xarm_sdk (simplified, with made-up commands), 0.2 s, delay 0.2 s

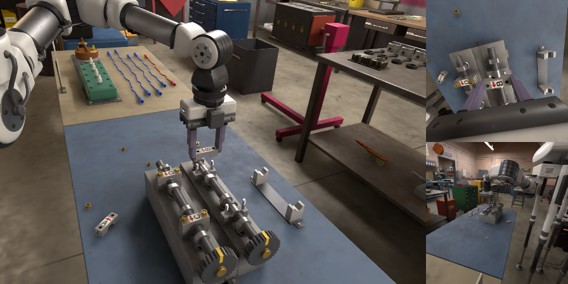R 621 -37 154, 0 0 -100, 98 -18 -1, 55. Base. Camera 272 -499 530, 53 67 -52, 80 -59 6
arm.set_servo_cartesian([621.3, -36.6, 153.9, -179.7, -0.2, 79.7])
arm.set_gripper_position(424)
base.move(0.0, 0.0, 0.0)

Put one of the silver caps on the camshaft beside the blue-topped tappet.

arm.set_servo_cartesian([621.3, -36.7, 134.4, -179.7, -0.1, 79.6])
arm.set_gripper_position(350)
base.move(0.1, 0.0, 0.0)
